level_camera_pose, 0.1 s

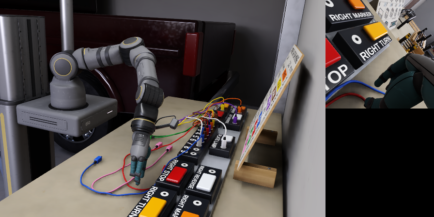R -36 393 664, 0 100 0, -23 0 -97, 12, tips 12 23 104, 13 57 105, 5 36 63. Base. Camera 432, 2 29 96, 100 -6 0
R491598416500600500477500403012t500500500i500500500m500500500 B500500500

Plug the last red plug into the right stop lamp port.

R491601416500600500477500403012i500501500m500500499
